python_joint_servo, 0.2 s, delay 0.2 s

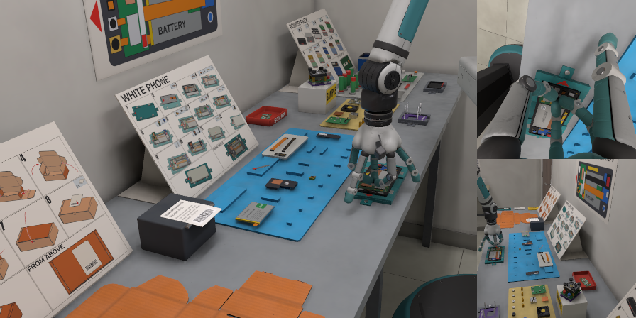R joints -36 31 123 0 26 91, 406 253 36, 0 0 -100, 57 -82 0, 7, tips 0 -11 133, 98 -32 141, 7 9 134, -7 9 133, -94 -30 143. Torso joints 705. Base. Camera 519 1361 576, 16 -90 -39, -99 -15 -6
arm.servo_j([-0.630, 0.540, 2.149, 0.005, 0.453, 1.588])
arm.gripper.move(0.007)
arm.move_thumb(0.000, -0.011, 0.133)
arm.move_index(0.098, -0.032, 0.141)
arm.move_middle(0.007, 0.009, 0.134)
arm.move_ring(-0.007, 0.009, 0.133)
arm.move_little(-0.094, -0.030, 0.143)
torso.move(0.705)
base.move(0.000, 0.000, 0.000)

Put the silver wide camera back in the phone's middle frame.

arm.servo_j([-0.630, 0.580, 2.143, 0.006, 0.417, 1.587])
arm.gripper.move(0.000)
arm.move_thumb(0.000, -0.007, 0.130)
arm.move_index(0.103, -0.033, 0.138)
arm.move_middle(0.005, 0.007, 0.131)
arm.move_ring(-0.004, 0.006, 0.131)
arm.move_little(-0.095, -0.031, 0.142)
